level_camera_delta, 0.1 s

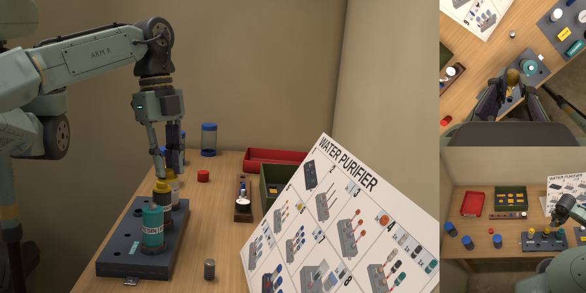R -93 270 750, 15 98 -15, -73 0 -68, 22. Base. Camera 459, 1 29 96, 100 -4 0

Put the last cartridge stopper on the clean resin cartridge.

R488498477499481499479
